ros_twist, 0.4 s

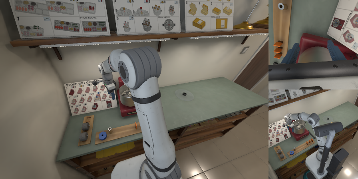R 554 154 255, 0 0 -100, 95 32 0, 69. Base. Camera 6 127 731, 75 -21 -63, -27 -96 0

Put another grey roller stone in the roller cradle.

twist: {linear: {x: -0.070, y: 0.237, z: -0.095}, angular: {x: 0.00, y: -0.02, z: -0.38}}
gripper: {position: 0.069}
cmd_vel: {linear: {x: 0.000, y: 0.000}, angular: {z: 0.000}}
